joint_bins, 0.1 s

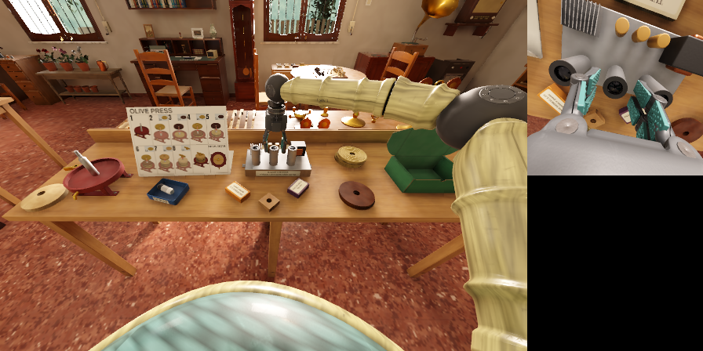R joints 108 4 79 81 110 83 -128, 731 227 142, 0 1 -100, 37 -93 -1, 58. Torso joints 489. Camera 127 31 562, 68 28 -68, 38 -93 0

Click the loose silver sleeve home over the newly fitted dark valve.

132 131 131 133 131 131 131 132 128
